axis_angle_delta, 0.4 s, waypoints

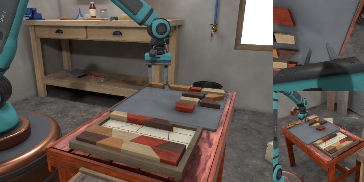R 641 369 650, 1 0 -100, -96 -28 -1, 51. Camera 939 -603 926, -36 88 -30, 93 38 -1

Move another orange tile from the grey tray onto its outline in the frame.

position: -4.6 13.5 -0.8; rotation: 0.00 0.00 1.00 52.8
